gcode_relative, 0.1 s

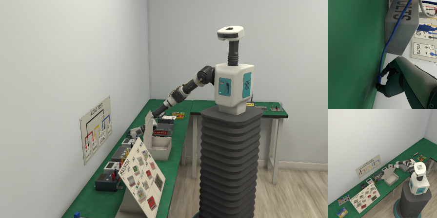R 273 -716 12, 21 -81 -54, 97 23 4, 9, tips 15 29 124, 15 64 125, 6 43 74, -10 40 66, -21 39 60. Base. Camera 1626 973 920, -69 -66 -30, -69 72 -1

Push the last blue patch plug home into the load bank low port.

G91 G1 X2.3 Y1.0 Z-0.1 A0.0 B0.0 C0.7 S7.2
